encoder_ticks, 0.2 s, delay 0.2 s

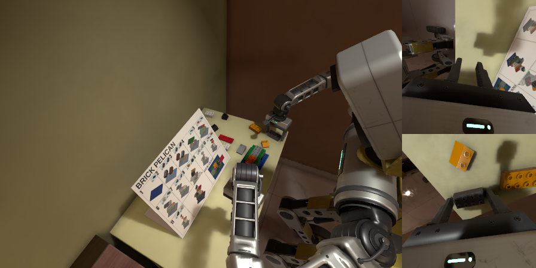R joints 84 74 -102 123 -101 76 -24, 342 -297 19, 0 0 -100, 97 -26 0, 78. L joints 110 58 -101 129 -78 88 -26, 330 200 155, 0 0 -100, 99 -10 0, 33. Torso joints 301. Base. Camera 253 495 851, 38 -56 -73, -87 -49 -8
3006,2884,887,3450,897,2917,1777,78,3302,2709,893,3521,1161,3047,1755,33,301,0,0,2048

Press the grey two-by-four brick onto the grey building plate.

3010,2886,891,3452,902,2923,1779,52,3301,2709,893,3521,1160,3047,1755,33,301,0,0,2048
